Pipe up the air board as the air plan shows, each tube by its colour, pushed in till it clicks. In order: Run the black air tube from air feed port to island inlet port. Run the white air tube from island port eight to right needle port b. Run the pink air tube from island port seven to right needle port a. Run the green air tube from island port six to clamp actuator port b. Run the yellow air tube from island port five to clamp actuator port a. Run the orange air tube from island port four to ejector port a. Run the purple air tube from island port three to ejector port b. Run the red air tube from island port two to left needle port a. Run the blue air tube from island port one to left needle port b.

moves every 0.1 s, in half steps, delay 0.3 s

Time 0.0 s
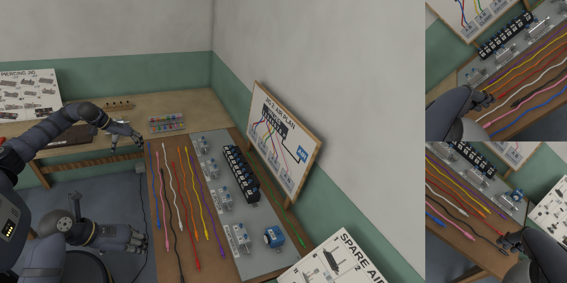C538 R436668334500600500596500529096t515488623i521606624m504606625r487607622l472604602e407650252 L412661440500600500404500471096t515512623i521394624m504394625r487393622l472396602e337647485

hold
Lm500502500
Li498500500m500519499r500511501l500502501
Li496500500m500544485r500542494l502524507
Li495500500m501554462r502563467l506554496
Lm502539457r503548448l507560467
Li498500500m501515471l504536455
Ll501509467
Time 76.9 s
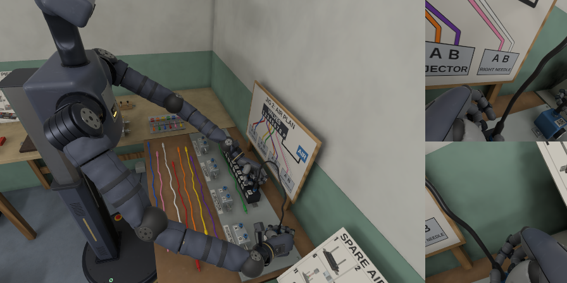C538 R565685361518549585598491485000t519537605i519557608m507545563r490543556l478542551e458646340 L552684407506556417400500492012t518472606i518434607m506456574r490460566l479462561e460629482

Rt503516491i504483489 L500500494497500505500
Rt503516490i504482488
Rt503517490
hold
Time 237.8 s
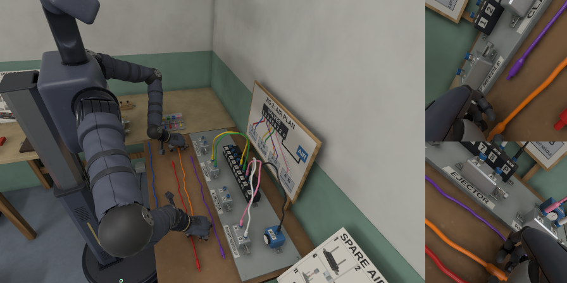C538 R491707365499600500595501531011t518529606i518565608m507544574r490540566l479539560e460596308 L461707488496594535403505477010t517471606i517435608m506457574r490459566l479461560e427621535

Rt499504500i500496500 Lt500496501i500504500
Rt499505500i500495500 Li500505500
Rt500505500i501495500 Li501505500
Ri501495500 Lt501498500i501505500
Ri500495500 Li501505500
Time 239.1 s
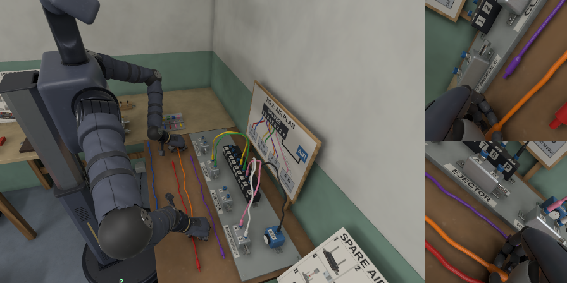C538 R491708365500600500595500531001t518534606i519556608m507544574r490540566l479539559e459598308 L461708489497594534403505477002t517467606i519443607m506457573r490459565l479461559e427622535

Rm500500497r500500497l500500498 Lm500500497r499499498l500499498
Ri501493496m500500497r500501497l500500498 Lm500499498
R500496500 L500498500
R502480501t500506498i501493497m500500497r500501498l500501498 L500480500
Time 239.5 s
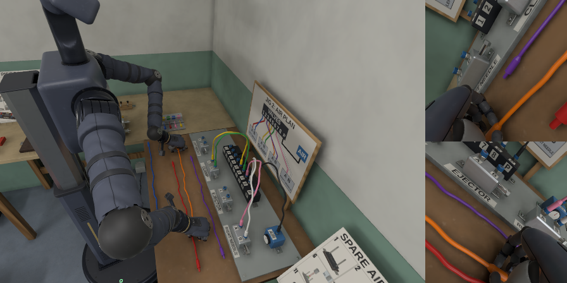C538 R491708365500600500595500531001t518534606i519556608m507544569r490540561l479540555e459598308 L461708489497594534403505477001t518466606i518443608m506457569r491460561l480461555e427622535

R506462502501500498500t500505498i501494497 L504460501m500500501l500499500
R517448507502502492500m500501498r500501498 L510442503501498496500i501502499
R531444515503502488500l500501499 L516432509503498490500
R555460525505504483500m500501499r499501499 L527442516504496486500
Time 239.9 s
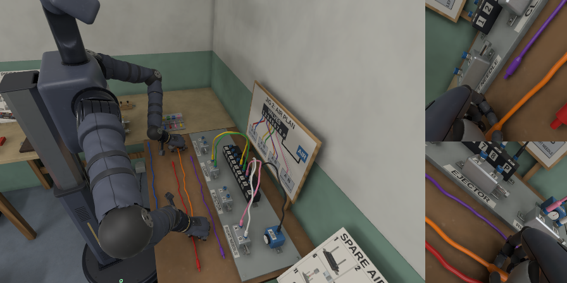C538 R492707365500600500595500531001t518534606i519556608m507544565r490541558l479540553e460596308 L461707488497594534403505477001t518466606i518443608m506456567r490459560l479460554e427621535

R572482532507504481500r499502499 L541462524504496485500
R576500533507504481500 L547482525504496485500e505484503
R571510530505504483500r500501500 L548496523504496486500e507492498
R548528521503502488500 L537520516503498490500e504506493
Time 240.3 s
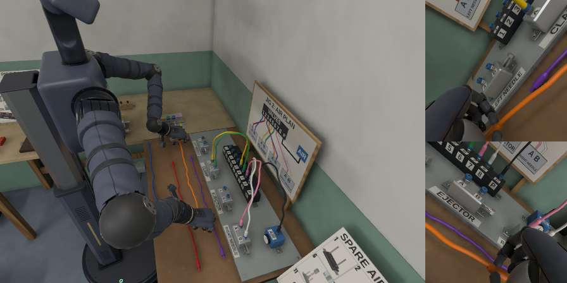C538 R499696369508600502595492529001t518534606i519556608m507545563r490542556l478542551e462590308 L465694490502593536404511476001t518466606i519443608m506456568r490459560l479459554e427616539

R528540512502500494500 L524538511e503516490
R513540506 L513540506
R508532502 L508532502i500503499
R504518501 L504516501i500502499
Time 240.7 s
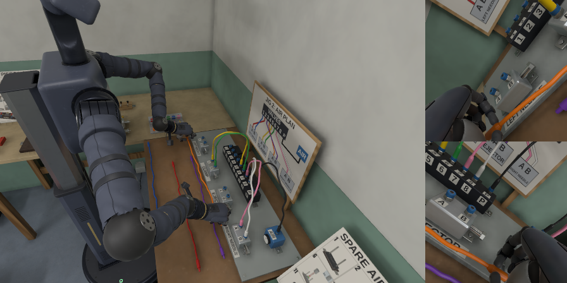C538 R514699375519598506594480526001t518534606i519556608m507545563r490543556l478542551e460603309 L475693495509592538406521474001t518466606i519443608m506456568r490459560l479459554e428614539

L500506500
hold
hold
R500506500t501504498i501495497
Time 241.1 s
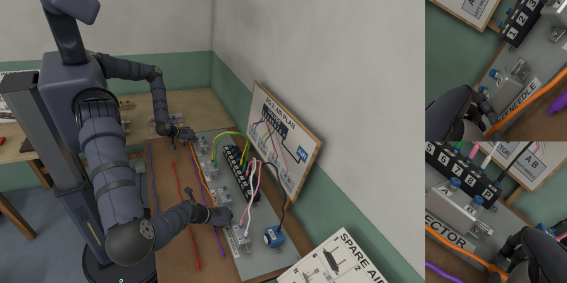C538 R516705376520598506594479526001t517534606i519556608m507545563r490543556l478542551e458611310 L477700496510592539406521474001t518466606i519443608m506456568r490459560l479459554e428618537

R502510501498502499500t501503499i501496498m500500501r500499501
R502510501486504496500t501502500m500499502r500499502l501499501
R499508502473506493500t500501500i500497499m500499503r500499503l501499502
R499508502467508491500m500499503l501499503
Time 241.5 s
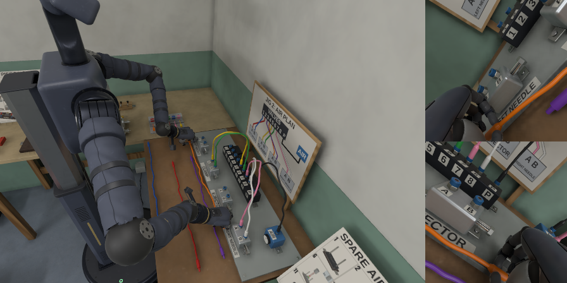C538 R516706376520598506594479526001t517535606i519556608m507545563r490543556l478542551e458611311 L477700496510592538406521474001t518466606i519443608m506456568r490459560l479459554e428618537

R499508502465508491500m500500503r500499503
R500508500465508493500t501500501m500500503l500499502
R500508500465508493500r500499502
R500508500465508493500m500500502l500500502
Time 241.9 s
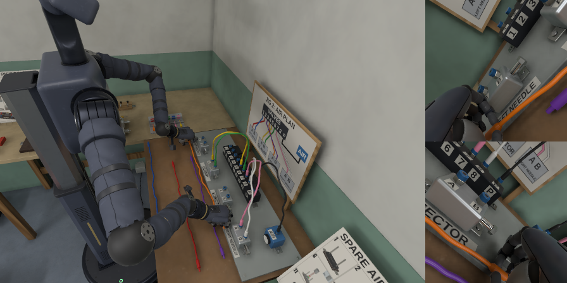C538 R516706376525596490594478526000t517535605i519556608m507544566r490542559l479541553e458617313 L476700496510592538406521474001t518466606i519443608m506456568r490459560l479459554e428618537

R500508500465508493500r500500501e503550534
R500508500465508493500i500497500m499500502r500500501e504548538
R500508500467508491500
R501508498479506494500r500500501
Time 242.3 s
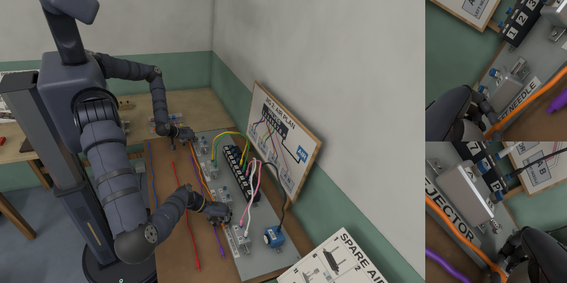C538 R516705375530589465594478526001t517534606i519556608m507544569r490541561l478540555e457627318 L476700496510592538406521474001t518466606i519443608m506456568r490459560l479459554e428618537

hold
R501508496498500501500
hold
R500506500t501503499 L501500502
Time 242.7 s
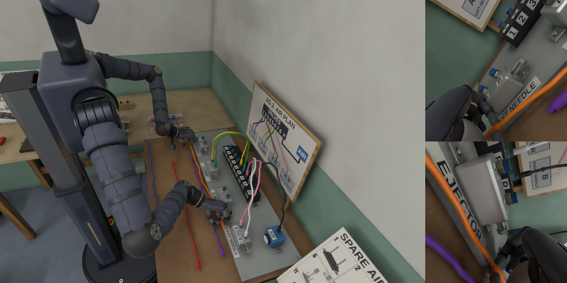C538 R516705375533577446594478526001t517534607i519556608m506544570r490541562l478540556e458636325 L476700496510592538406521474001t518466606i519443608m506456568r490459560l479459554e428618537

R496502515t501505498i501494498m500500499r500500499l501500499 L502500521
R486492536501500502500m500500497r500500497l500501498 L503498542
R467470547504500501500 L499500556
R450452547506498502500m500500497r500500497l500501498 L494502561e456494540
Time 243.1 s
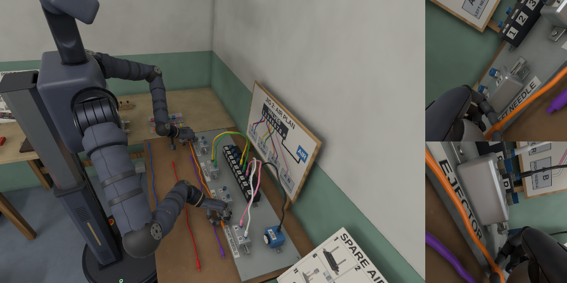C538 R516705375533577446594478526002t517534607i519556608m506544570r490541563l478540556e458636325 L476700496510592538406521474001t518466606i519443608m506456568r490459560l479459554e428618537

R451458545506498502500 L494506559e455498536
R464476540504500501500m500500497r500501497l500501498 L499512549
R487504525504500501500t500506497l500501498 L506524531
R504526509m500501498 L509532513
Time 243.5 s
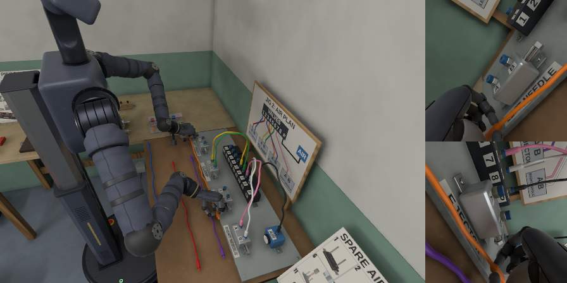C538 R510699384532579448594478526001t518534607i519556609m506544567r490541560l478541554e457639327 L476700507510592538406521474001t518466606i519443608m506456568r490459560l479459554e422615544

R506522500500500500500m500501498r499501499l500500499 L508522502
R502508501 L502506499
hold
Li500503499
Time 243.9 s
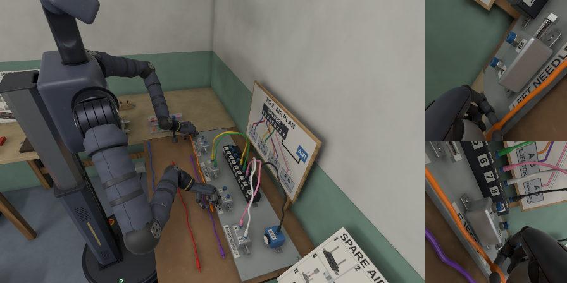C538 R505698389532581450594478526001t518534606i519556609m506544564r490542557l478542552e455642330 L477704514510592538406521474001t518466606i519443608m506456568r490459560l479459554e417617546

hold
Lr500500501
R501500498 Ll500501501
hold
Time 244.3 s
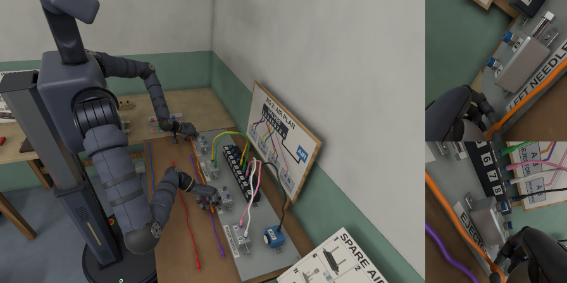C538 R506700389532580450594478526001t517534606i518556609m506545563r489542556l478542551e455642330 L477705514510592538406521474001t518466606i519443608m506456568r490459560l479459554e418617546

Lr500500499
Lr500500499
hold
Lt500499500i501503498
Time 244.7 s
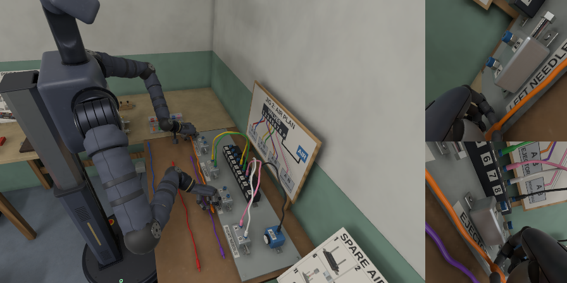C538 R506700389532581450594478526001t517534606i518556609m506545563r489543556l478542551e455642330 L477705514510592538406521474001t518466606i518443608m506456568r490459561l478460555e418617546

L500502500l501499499
L500506500
L500506500506498502500i500503499
L500506500517496505500t500500501l500500501
L501506498527494507500i500502499m500500501r500500501e536514466
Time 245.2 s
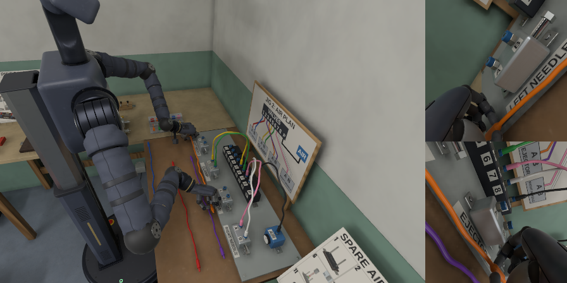C538 R506700389532580450594478526001t517534606i518556609m506545563r489543556l478542551e455642330 L477706514510592538406521474001t518466606i519443607m506456568r490459560l479460554e418617546

L500506500531494508500i500502500
L502506501531494508500m500500502r500500501l501501501
R502498501 L500506500529494508500r500500501
L499506502523494506500t500500499
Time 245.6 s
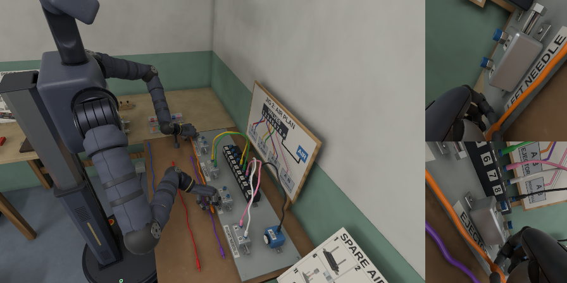C538 R506700389532581450594478526001t517534606i518556609m506545563r489543556l478542551e455643330 L477706514506586551406522474002t517466607i519443607m506456568r490459560l478460555e422619542

Li500501501r500500501l500500501
Lm500500501
L499506502501500502500
hold
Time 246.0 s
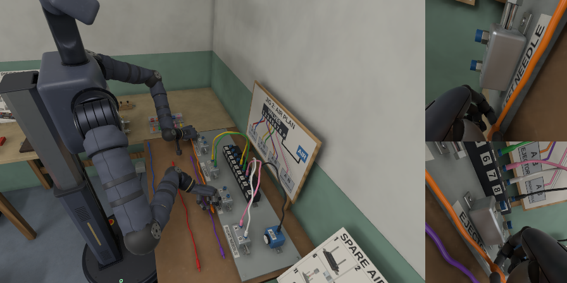C538 R506700389532581450594478526001t517534606i518556609m506545563r489543556l478542551e455643330 L477705514500576565406522474002t517467607i519443607m506456569r490459561l479460556e427623534

Lr500501501
Rt501507496i501492495m500500501 Lt500496499i500502500m500500501
R500498500t502514493i503486492m500500502r500500501l501499501 L499502504t501490496i501508497m500500499r500500499
R500492500502500501500t503520488i505481486m500500501 L499496504498500499500t502483491i503514493m500500498r500499498l501499498
R502486501508500502500r500501500l501500500 L501482504492500498500t503481488i504517489m500500497r500500497
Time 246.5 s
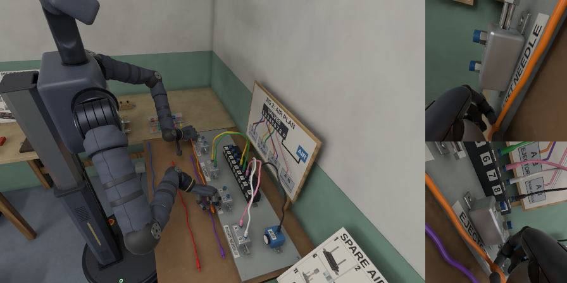C538 R506700389532580450594478526001t517534606i518556609m506545563r489543556l478542551e455643330 L477705514499575566406522474002t517467606i519443607m506456570r490459562l478460557e428623534

R500482500515500504500t503520488i505481486m500500499r500501499e507474481 L502468501485500496500t502484490i503515490m500500497r500500497l501499498e493470527
R498478499523500506500 L505454497477500494500t502488494i503512493m500500497l500500498e486460538
R501474498531502508500r500500499l500500499 L508446492471502492500t501493497i501509496m500500497r500499497l500500498e478456544
R502470501535502509500 L512444485465502491500m500500497l500500498e471458544
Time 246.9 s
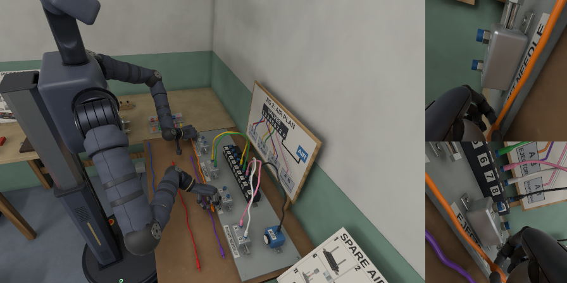C538 R506698389532582452594478525000t518535606i519555608m506545564r490543557l478541552e456641329 L477704515499577564406522474000t517465605i519444607m506456568r490459561l479460555e427622535

R501470504537502510500 L517444482463502490500r500499498l500499498e471462540
R502470507537502510500 L521444477463502490500i502509495m500499498e472468534
R504468509537504510500 L524442473463502490500e476468529
R507466512535506507500 L526440472463504492500r499499499e477468525
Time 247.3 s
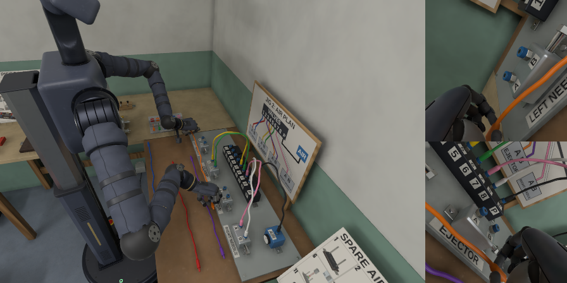C538 R506693390526592470596479520000t518535606i519555608m506545563r490543556l478542551e457632322 L479693512505588547407521470000t517465606i518444608m507456564r490458558l479459553e423613544

R507468514536508506500 L527440470465506493500e477470523
R506470516534514505500 L529444469465508493500e481474518
R504472516532520505500 L531452469467510493500e481478518
R504474516531522502500 L533458470469512494500t502491496e487484511
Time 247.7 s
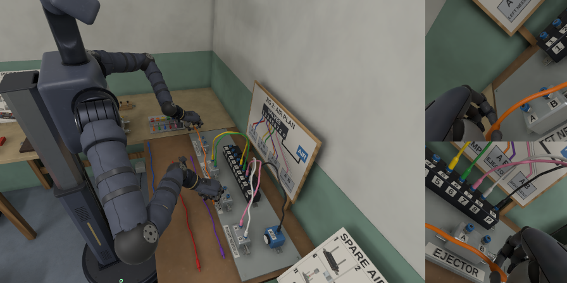C538 R507688392520598493597481513000t518535606i519555608m506545563r490543556l478542551e458622315 L484683507511596525408520466001t517465606i519444608m507455563r490458557l478458551e417606551

R506474516529524500500 L535464470469512494500e489486509
R506476516527526499500 L537468469469514494500
R507476514528526497500 L540472467470514496500
R508476517528524495500 L545478464469512498500
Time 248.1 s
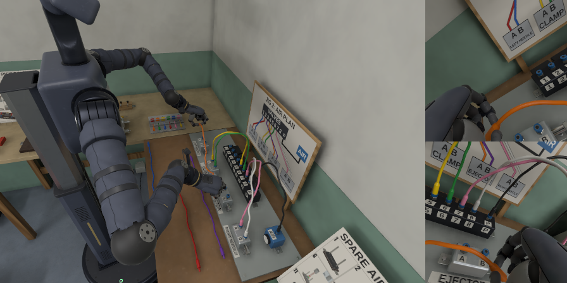C538 R508681397517597517598483494000t518535606i519555608m506545563r490543556l478542551e458618313 L491671498518598496406516469001t517465606i519444608m507455563r490457556l478458551e413601554

R508476517528524495500 L549482464469512498500t501492496
R510476517528524495500 L554486463470512496500
R514476518527524493500 L554492463469512498500t502490495i502511494e530500481
R516478519527524491500 L556498461467512499500t502488494i502512493e538498475
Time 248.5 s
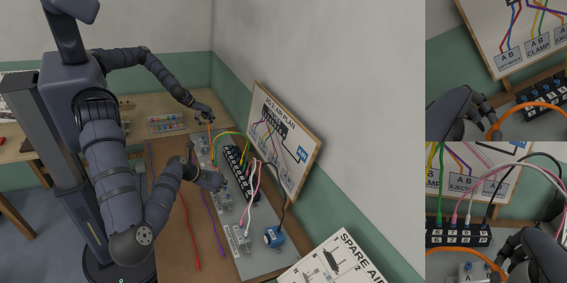C538 R509676401523592532596485475000t518535606i519555608m506545563r490543556l478542551e456622314 L499665491520595475404513474001t518465606i519444608m507455562r490457556l478458551e414600554

R518478519528524489500 L558500462467510499500t502486493i501514491e544498468
R520482518528524489500 L557504459469508500500t503484491i501515489e550492462
R524488519528522489500 L555506457469510500500t504482490i503517488e561470452
R526500517526522486500 L558510456467510499500t504481490e582446425
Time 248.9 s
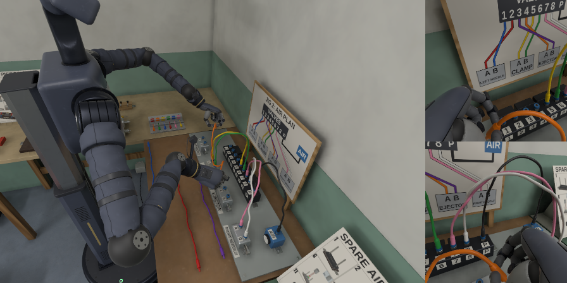C538 R513669406535581546588489453000t518535606i519555608m506545563r490543556l478542551e453630317 L512662481517585450402508481000t517465606i521445608m507455562r490457556l478458551e421600549

R524512517526522486500 L562510455467508499500e588444404
R515528512527522485500e467550537 L560516446469510500500t504482490e575494400
R507542506525522484500e460546535 L557528441471508500500e552550408
R503544503521516485500e460534526 L542542437474506503500e532582422
